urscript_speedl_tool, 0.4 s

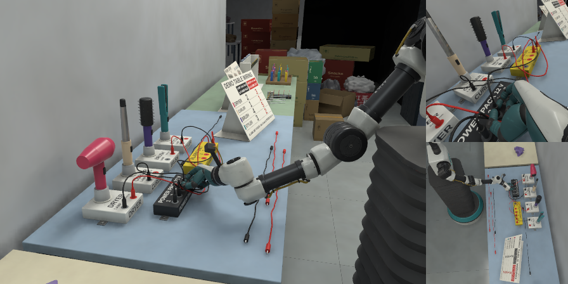R -99 532 1044, -81 59 -2, -4 -2 100, 0, tips 24 37 106, 19 58 109, 7 45 62, -10 43 56, -22 42 51. Base. Camera 1379, 0 34 94, 100 0 0

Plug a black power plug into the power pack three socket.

speedl(in_tool([-0.005, -0.001, 0.002, 0.00, 0.00, 0.00]), a=5)
rq_move(255)
set_thumb([0.000, 0.000, 0.000])
set_index([0.001, -0.004, -0.003])
set_middle([0.000, 0.000, 0.000])
set_ring([0.000, 0.000, 0.000])
set_little([0.000, 0.000, 0.000])
set_base([0.000, 0.000, 0.000])
